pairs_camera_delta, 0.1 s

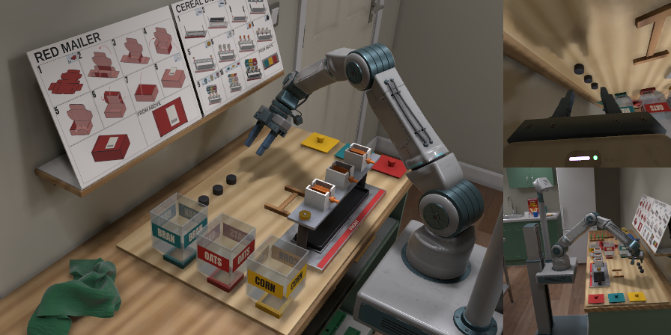R 8 -62 1658, -57 82 7, 59 47 -66, 50. Base. Camera 967, 4 -84 -54

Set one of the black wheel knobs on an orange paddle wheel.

position x=-21 y=+28 z=+30 rotation rx=-2.7 ry=+0.2 rz=+2.8 | base forward=+0 left=+0 turn_left=+0.0
